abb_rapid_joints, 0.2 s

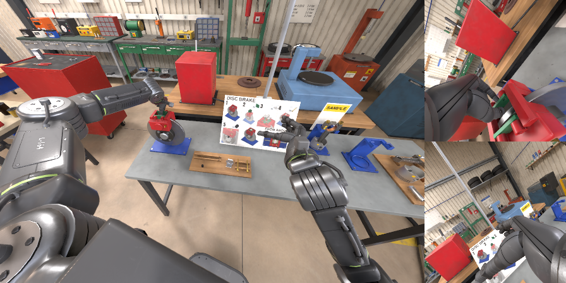R joints 32 19 -40 139 -7 -78 115, 489 -10 1192, 57 79 -23, 82 -56 9, 81, tips 13 -10 103, 18 89 104, 3 90 105, -11 90 102, -24 88 86. L joints 94 64 -104 75 58 -56 36, 608 514 1031, -6 29 -96, -96 -28 -2, 5, tips 13 -27 104, 13 -52 105, 5 -37 62, -9 -34 55, -18 -33 50. Torso joints 786. Base. Camera 128 33 1457, 64 27 -72, 38 -92 0
T_ROB_R: MoveAbsJ [31.5,19.5,-40.2,139.3,-6.8,-77.7,114.5], vmax, fine, tool0;
T_ROB_R: g_MoveTo 80.6;
T_ROB_R: Set_thumb [12.5,-10.3,103.3];
T_ROB_R: Set_index [17.7,89.0,104.3];
T_ROB_R: Set_middle [3.3,89.6,105.3];
T_ROB_R: Set_ring [-10.6,89.9,102.2];
T_ROB_R: Set_little [-23.7,87.8,85.8];
T_ROB_L: MoveAbsJ [94.1,63.6,-104.2,75.3,57.8,-55.6,36.3], vmax, fine, tool0;
T_ROB_L: g_MoveTo 4.9;
T_ROB_L: Set_thumb [12.7,-26.8,104.5];
T_ROB_L: Set_index [13.0,-52.0,105.0];
T_ROB_L: Set_middle [5.4,-36.6,62.3];
T_ROB_L: Set_ring [-8.7,-33.9,55.2];
T_ROB_L: Set_little [-18.0,-33.0,49.8];
Set_torso [785.6];
Set_base [0.0,0.0,0.0];

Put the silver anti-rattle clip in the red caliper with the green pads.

T_ROB_R: MoveAbsJ [31.2,19.6,-40.3,139.2,-7.0,-77.4,114.7], vmax, fine, tool0;
T_ROB_L: MoveAbsJ [97.3,63.9,-105.4,76.5,58.9,-57.6,35.7], vmax, fine, tool0;
T_ROB_L: g_MoveTo 10.5;
T_ROB_L: Set_thumb [12.7,-21.8,104.5];
T_ROB_L: Set_index [13.0,-56.5,105.0];
T_ROB_L: Set_middle [5.3,-35.8,61.7];
T_ROB_L: Set_ring [-8.7,-33.9,55.3];
T_ROB_L: Set_little [-17.8,-33.0,49.9];
Set_torso [787.6];
Set_base [0.1,-0.2,0.0];
